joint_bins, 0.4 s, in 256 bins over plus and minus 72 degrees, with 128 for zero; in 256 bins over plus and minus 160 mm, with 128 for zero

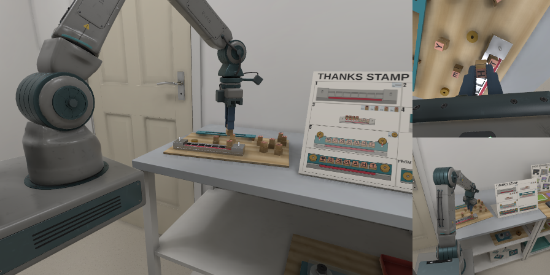R joints -2 27 -24 109 16 46 11, 513 -136 96, 1 1 -100, -66 -75 -1, 16. Torso joints 483. Base. Camera -148 -553 276, 76 59 -27, 61 -79 0

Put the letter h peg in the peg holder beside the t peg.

120 128 120 138 134 120 162 29 128 128 128 128
